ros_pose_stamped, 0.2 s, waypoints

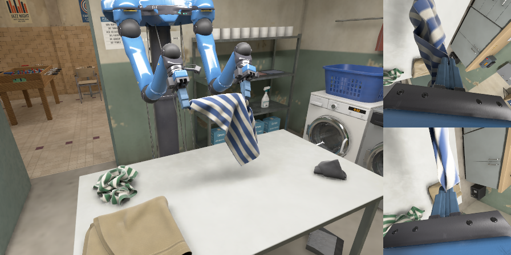R 634 -128 1226, 59 1 -81, 81 1 59, 3. L 631 150 1225, 59 -28 -76, 81 20 55, 2. Base. Camera 1393 -415 1476, -85 35 -39, 39 92 -3
right_pose: {position: {x: 0.6340, y: -0.1277, z: 1.2256}, orientation: {x: 0.669, y: 0.675, z: 0.221, w: 0.217}}
right_gripper: {position: 0.0029}
left_pose: {position: {x: 0.6314, y: 0.1499, z: 1.2254}, orientation: {x: 0.623, y: 0.700, z: 0.097, w: 0.335}}
left_gripper: {position: 0.0024}
base: {forward: 0.0000, left: 0.0000, turn_left: 0.000}

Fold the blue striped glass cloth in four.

right_pose: {position: {x: 0.6405, y: -0.1290, z: 1.2245}, orientation: {x: 0.711, y: 0.639, z: 0.221, w: 0.196}}
left_pose: {position: {x: 0.6395, y: 0.1511, z: 1.2243}, orientation: {x: 0.626, y: 0.704, z: 0.091, w: 0.324}}
left_gripper: {position: 0.0008}
base: {forward: 0.0001, left: 0.0001, turn_left: 0.000}
